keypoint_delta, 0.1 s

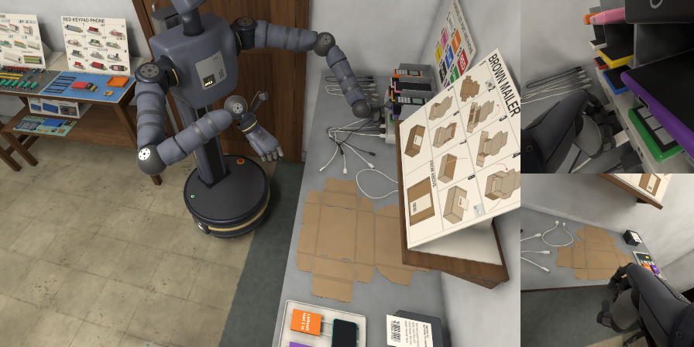R -10 817 747, 12 99 12, 70 0 -72, 13, tips 17 28 106, 17 67 108, 6 43 74, -10 40 66, -22 39 60. L 491 1010 1114, 47 88 -2, -26 11 -96, 9, tips 16 -31 106, 18 -63 109, 7 -45 63, -10 -44 55, -22 -42 51. Base. Camera 1804, -5 77 63, 100 6 0

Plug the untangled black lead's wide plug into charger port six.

R501500500496501503503501497t500499500i500501499m500500500r500500500l500500500 L495502506495501483496505492t501503501i500500500m500500500r500500500l500500500 B500500500
